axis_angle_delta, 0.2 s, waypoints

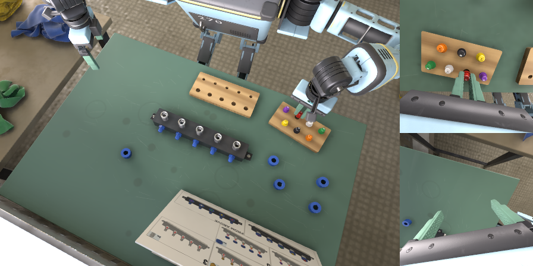R 421 -334 991, 0 0 -100, -93 -37 0, 110. L 380 343 897, 0 0 -100, -31 -95 0, 13. Base. Camera 819 155 1628, -34 -13 -93, -32 95 -1

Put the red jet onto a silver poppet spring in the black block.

right position: 0.0 0.0 0.0
left position: 1.9 -1.8 3.1; rotation: 0.13 0.02 0.99 1.8; gripper: 0.8
